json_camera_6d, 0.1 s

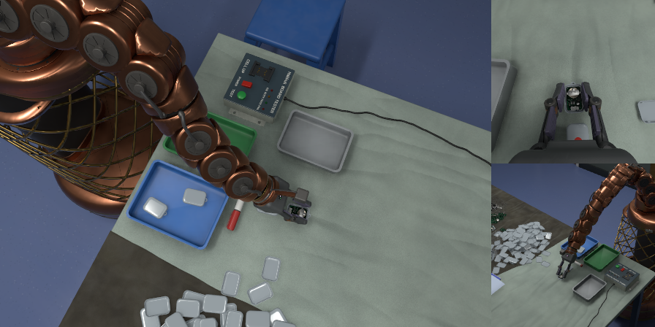R 130 112 891, 68 41 61, -28 91 -30, 30. Camera 910, -1 -31 -95
{"arm": {"position": [0.130, 0.112, 0.891], "rotation": [0.676, -0.032, -0.736, -0.280, 0.913, -0.297], "gripper": 0.030}}

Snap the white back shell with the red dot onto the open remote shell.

{"arm": {"position": [0.126, 0.107, 0.879], "rotation": [0.676, -0.033, -0.736, -0.279, 0.913, -0.298], "gripper": 0.050}}
